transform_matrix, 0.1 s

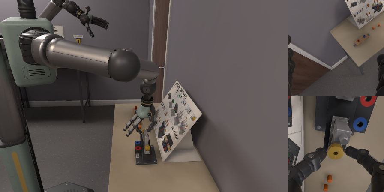R 474 -323 106, -3 1 -100, -99 14 3, 28, tips 0 -24 145, 23 95 135, 0 22 147, -23 98 133. L 449 308 527, 61 -56 -57, -79 -48 -38, 126, tips 0 76 145, 23 -74 147, 0 -74 147, -23 -74 147. Camera 77 -1025 657, 44 80 -41, 88 -47 3
right matrix: -0.142 -0.989 -0.032 0.474 -0.990 0.141 0.013 -0.323 -0.008 0.034 -0.999 0.106; gripper: 0.028; thumb: 0.000 -0.024 0.145; index: 0.023 0.095 0.135; middle: 0.000 0.022 0.147; ring: -0.023 0.098 0.133
left matrix: 0.063 -0.790 0.610 0.449 -0.677 -0.483 -0.555 0.308 0.733 -0.378 -0.565 0.527; gripper: 0.126; thumb: 0.000 0.076 0.145; index: 0.023 -0.074 0.147; middle: 0.000 -0.074 0.147; ring: -0.023 -0.074 0.147

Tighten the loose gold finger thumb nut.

right matrix: 0.042 -0.998 -0.037 0.474 -0.999 -0.042 0.007 -0.323 -0.009 0.037 -0.999 0.105; gripper: 0.030; thumb: 0.000 -0.025 0.145; index: 0.023 0.102 0.130; middle: 0.000 0.023 0.147; ring: -0.023 0.101 0.130
left matrix: 0.063 -0.790 0.610 0.449 -0.676 -0.483 -0.556 0.308 0.734 -0.378 -0.565 0.527
